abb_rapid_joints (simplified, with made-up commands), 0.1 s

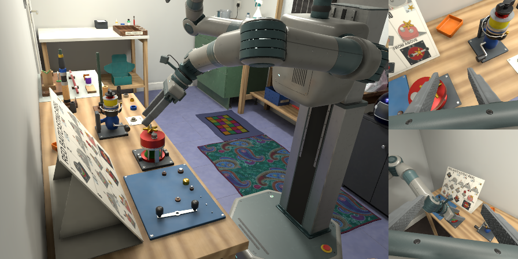R joints 74 70 -13 130 -72 77 34, 458 -266 497, 62 66 -42, 65 -73 -20, 128. L joints 103 9 -111 106 -127 64 94, 662 -94 116, 61 -20 -77, -31 -95 0, 64. Torso joints 627. Base. Camera 952 869 575, -40 -80 -45, -91 42 5
T_ROB_R: MoveAbsJ [74.0,69.8,-12.9,130.5,-72.0,76.9,33.8], v10, fine, tool0;
T_ROB_R: g_MoveTo 128.0;
T_ROB_L: MoveAbsJ [102.6,8.7,-111.4,106.5,-126.7,64.4,94.2], v10, fine, tool0;
T_ROB_L: g_MoveTo 63.9;
Set_torso [626.9];
Set_base [0.0,0.0,0.0];

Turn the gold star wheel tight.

T_ROB_R: MoveAbsJ [74.3,69.8,-13.0,130.4,-71.9,77.0,33.9], v20, fine, tool0;
T_ROB_L: MoveAbsJ [103.0,8.8,-111.6,108.6,-127.2,65.3,95.9], v100, fine, tool0;
Set_torso [625.9];
Set_base [0.2,0.2,0.0];
